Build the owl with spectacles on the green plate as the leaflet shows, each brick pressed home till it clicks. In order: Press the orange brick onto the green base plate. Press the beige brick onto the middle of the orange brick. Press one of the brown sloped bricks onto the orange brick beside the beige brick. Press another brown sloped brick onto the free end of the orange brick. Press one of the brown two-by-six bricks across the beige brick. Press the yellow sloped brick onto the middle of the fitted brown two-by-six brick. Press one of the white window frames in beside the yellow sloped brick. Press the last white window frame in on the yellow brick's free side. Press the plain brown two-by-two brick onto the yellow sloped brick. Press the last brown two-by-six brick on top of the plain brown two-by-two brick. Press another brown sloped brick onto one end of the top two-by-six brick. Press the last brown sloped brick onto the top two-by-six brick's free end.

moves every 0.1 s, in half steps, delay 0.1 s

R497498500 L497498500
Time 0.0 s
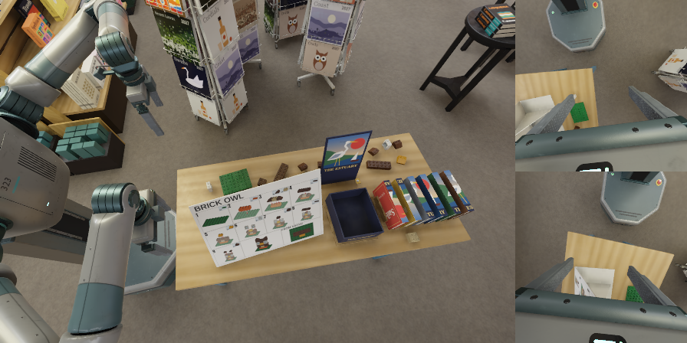C562 R424677294500600500479500598128e417622210 L408657389500600500479500598128e368603463

R503496492500506503500
R509490478500516506500
R522484457500534511500
R535476436500552517500
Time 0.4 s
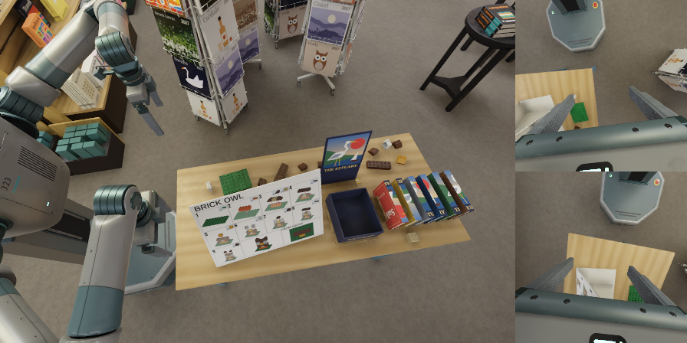C562 R425676291497600500486500599128e416622208 L408657389500600500479500598128e368603463

R551470423501570524500
R565468421502582528500
R578468425506588530500
R588470435509592530500e475502468
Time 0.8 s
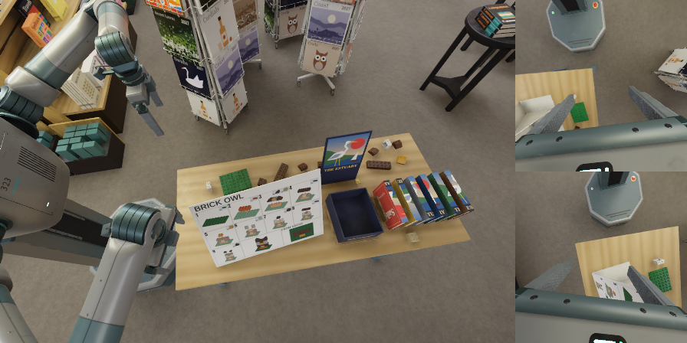C562 R435672278483598506529499596128e410623200 L408657389500600500479500598128e368603463

R596472447515592527500e481498477
R603474457519594526500
R608474463522594523500
R612474467525594520500
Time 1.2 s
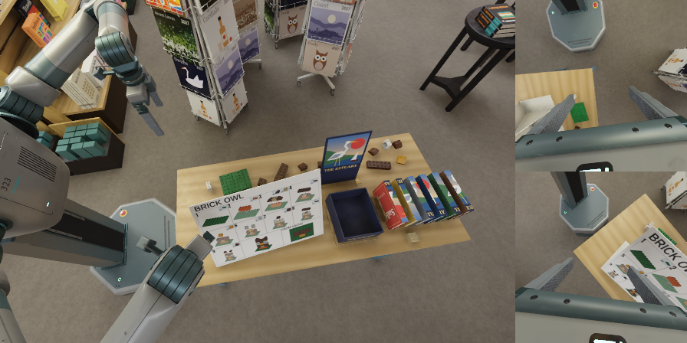C562 R452667271475593527573500568128e407623196 L408657389500600500479500598128e368603463

R615474467527592516500
R617474469528590512500
R605476471525580506500
R585480476521566502500
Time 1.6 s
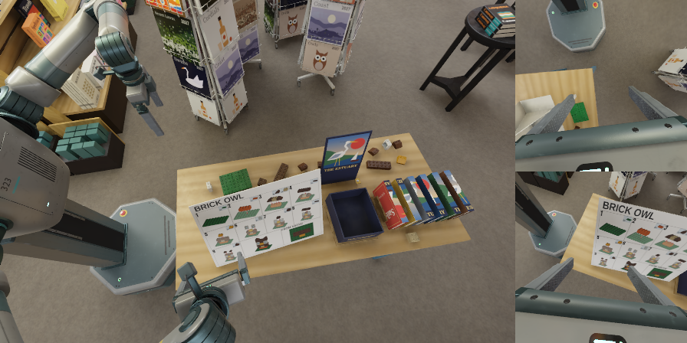C562 R471664265487585550597501524128e405625194 L408657389500600500479500598128e368603463

R557486484514544500500
R530490494507524499500
hold
hold
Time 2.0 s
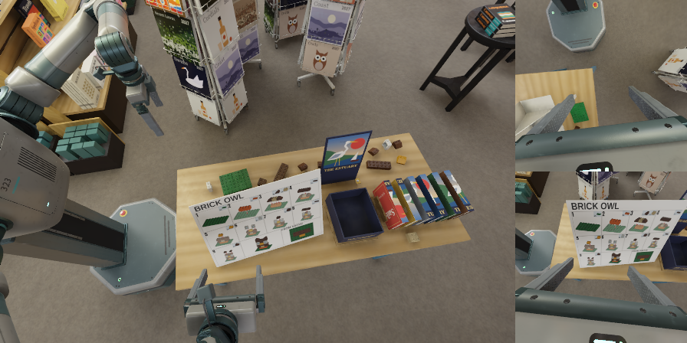C562 R478662263497582557600500504128e403626192 L408657389500600500479500598128e368603463

hold
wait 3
R494496503
hold
hold
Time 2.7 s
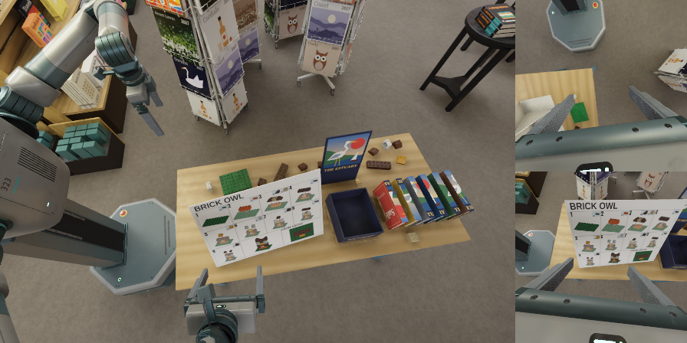C562 R478662263498582557600500504128e403626192 L408657389500600500479500598128e368603463

hold
hold
R497494503e504490504 L499496501
R497484503e504482504 L499486501
R497468503e503470503 L499472501e501476499
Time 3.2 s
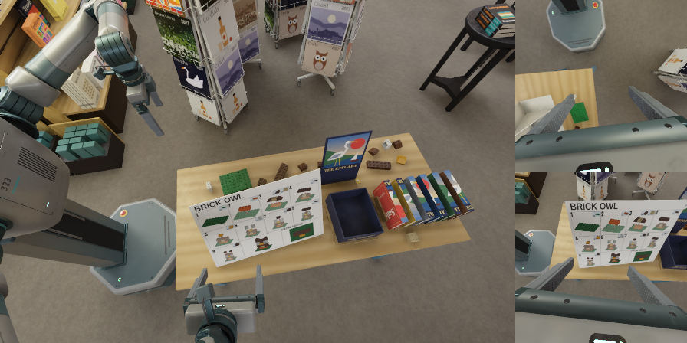C562 R478661263498582557600500504128e403625192 L408656389500600500479500598128e368602463

R496452501e504460504 L496456501e501462499
R497438500e504448504 L496440501e501450499
R497432500e506442506 L496432501e501442499
R499432501e506440506 L499434501e503442497
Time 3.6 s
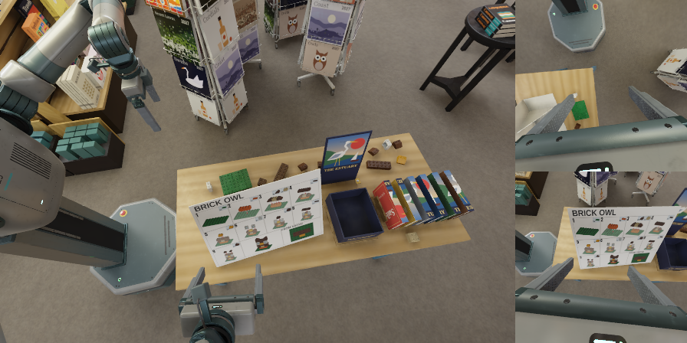C562 R478653263498582557600500504128e403617192 L408648389500600500479500598128e368594462

R497438503e504442504 L499438501e503444497
R497442503e504444504 L499442501e503446497
R497444503e504448504 L496444501e501448499
R497446500e504450504 L496448501e503452500
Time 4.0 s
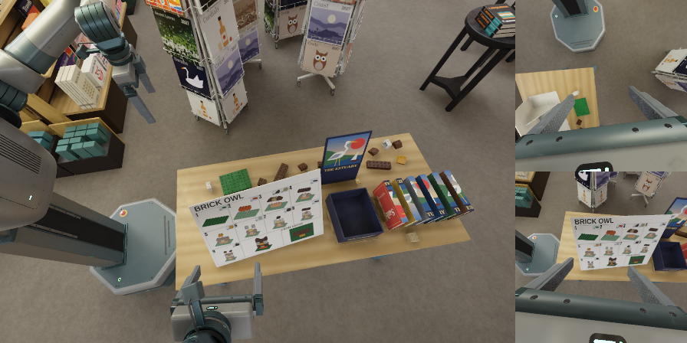C562 R478642263498582557600500504128e403607192 L408637389500600500479500598128e368585462

R497444500e504448504 L496448501e503450500
R497442500e504444504 L499444501e503446500
R497438503e504442504 L499440501e501442499
R497442503e504444504 L499442501e501446499
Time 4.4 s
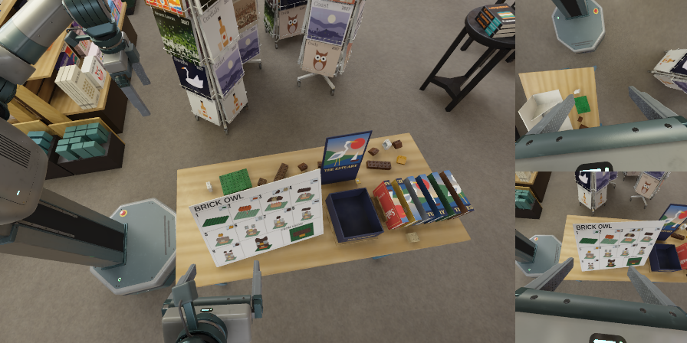C562 R478634263498582557600500504128e403598192 L408629389500600500479500598128e368576462

R497448503e504450504 L496448501e503452500
R497460503e503454503 L496460501e503458500
R499474501
hold
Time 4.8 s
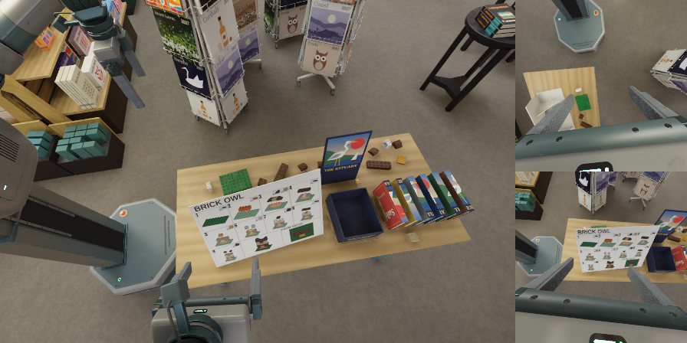C562 R478627263498582557600500504128e403590192 L408622389500600500479500598128e368568463

hold
hold
R496496501
hold
hold
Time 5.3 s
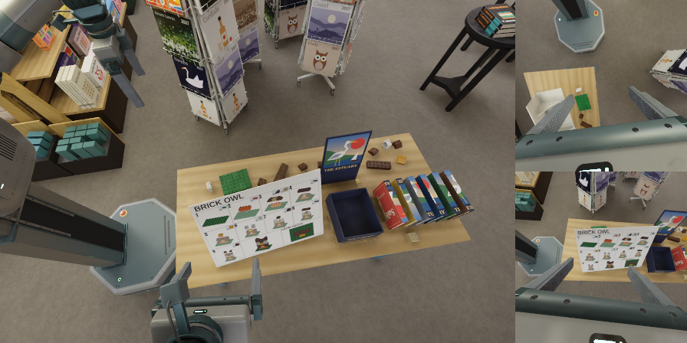C562 R478627263498582557600500504128e403590192 L408622389500600500479500598128e368568463

R496494501e504498504 L497494503e503498500
R497486503e504490504 L499486501e503490500
R497472503e504476504 L499472501e504476499
R497456503e504458504 L497458500e503460497
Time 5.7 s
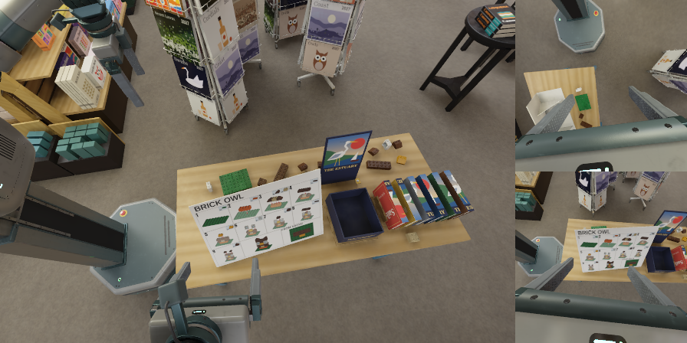C562 R478626263498582557600500504128e403589192 L408621389500600500479500598128e368566463

R496438501e506448506 L496440501e503450497
R496428501e507442507 L496432501e501442499
R497428500e507440507 L496430501e501440499
R499436501e506440506 L497436503e501442499
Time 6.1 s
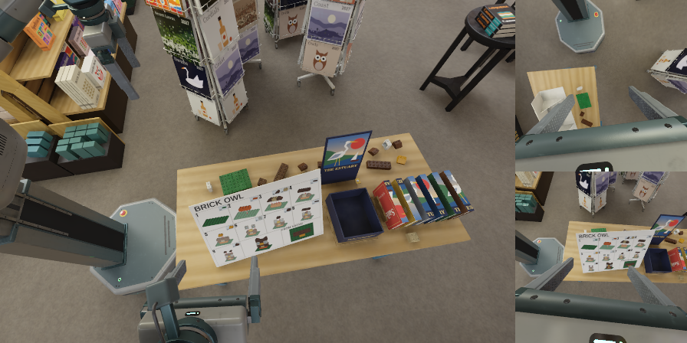C562 R478616263498582557600500504128e403579192 L408612389500600500479500598128e368557462

R499440501e506442506 L499442501e501446499
R497446503e504448504 L499448501e503452497
R497450503e504454504 L496450501e504454499
R497446503e504450504 L496448501e503452500
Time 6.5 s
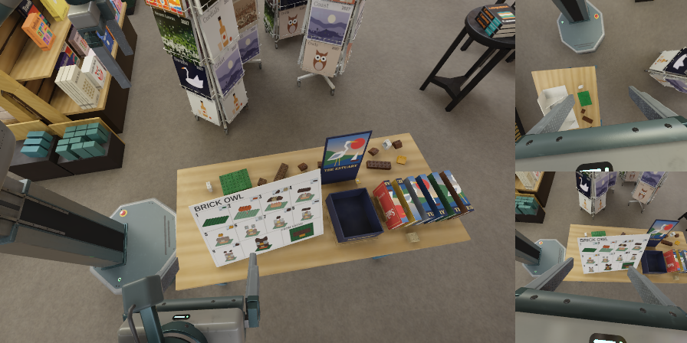C562 R478606263498582557600500504128e403570192 L408602389500600500479500598128e368548462

R496444501e504448504 L496444501e503448500
R496440501e504444504 L497440503e501444499
R496442501e506446506 L497444503e501448499
R497446503e506450506 L497448503e501452499
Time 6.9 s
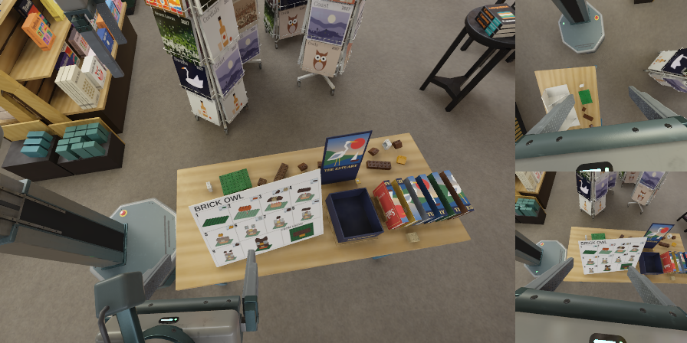C562 R478597263498582557600500504128e403562192 L408592389500600500479500598128e368539462

R497456503e504454504 L496458501e504458499
R497470503e504464504 L497472500e504468502
hold
hold
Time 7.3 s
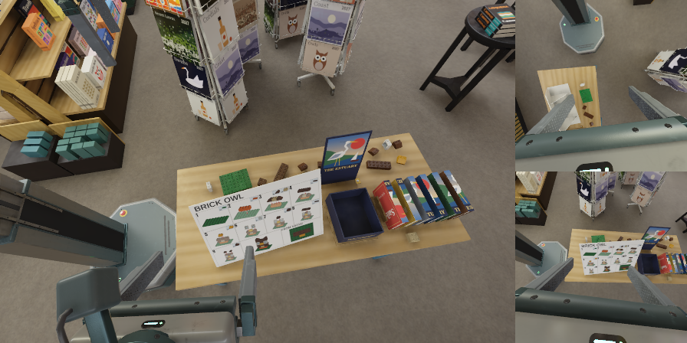C562 R478592263498582557600500504128e403555192 L408587389500600500479500598128e368533463

L497496503
hold
hold
hold
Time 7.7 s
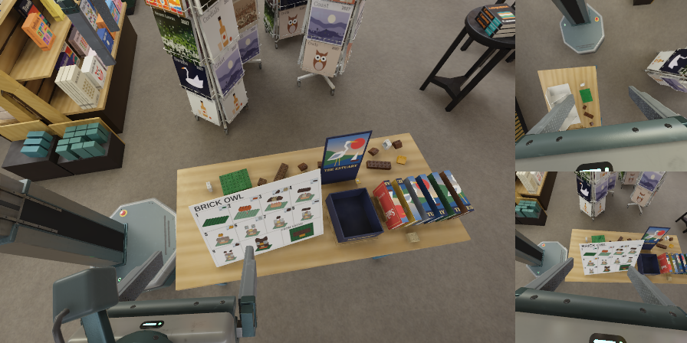C562 R478592263498582557600500504128e403555192 L408587389500600500479500598128e368533463

hold
B500503497
B500507491
B499512484
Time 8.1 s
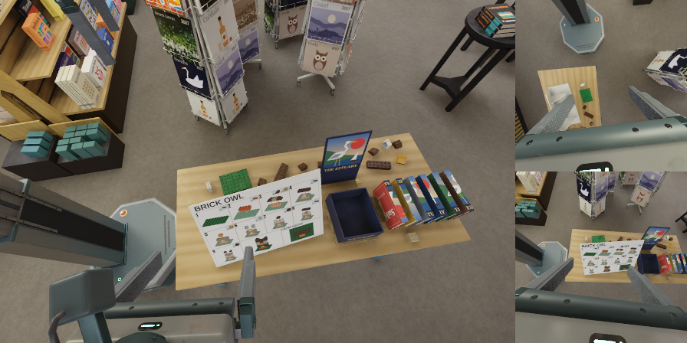C562 R477592262498582557600500503128e401555192 L408587388500600500480500598128e369533463

B499517478
B499522472
B499527466
B499531460
